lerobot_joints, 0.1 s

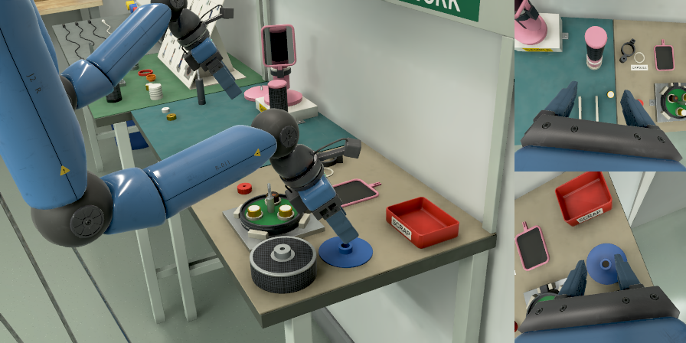R joints -15 1 95 -9 -67 -152, 538 -127 56, 49 -2 -87, -18 -98 -8, 52. L joints 22 3 115 16 -93 151, 513 325 179, 48 -10 -87, -19 -98 1, 80. Torso joints 755. Base. Camera 118 -891 616, 30 84 -46, 92 -38 -8
{"right_j1.pos": -15.0, "right_j2.pos": 0.6, "right_j3.pos": 94.8, "right_j4.pos": -9.2, "right_j5.pos": -67.4, "right_j6.pos": -152.2, "right_grip.pos": 55, "left_j1.pos": 21.9, "left_j2.pos": 2.7, "left_j3.pos": 115.2, "left_j4.pos": 15.7, "left_j5.pos": -92.9, "left_j6.pos": 151.3, "left_grip.pos": 85, "t1.pos": 755.2, "forward.pos": 0.0, "left.pos": 0.0, "turn_left.pos": 0.0}

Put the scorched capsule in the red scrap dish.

{"right_j1.pos": -15.7, "right_j2.pos": 1.0, "right_j3.pos": 98.2, "right_j4.pos": -7.1, "right_j5.pos": -71.9, "right_j6.pos": -131.9, "right_grip.pos": 52, "left_j1.pos": 20.1, "left_j2.pos": 0.0, "left_j3.pos": 111.7, "left_j4.pos": 15.9, "left_j5.pos": -87.0, "left_j6.pos": 149.3, "left_grip.pos": 78, "t1.pos": 755.2, "forward.pos": 0.0, "left.pos": -0.1, "turn_left.pos": 0.0}
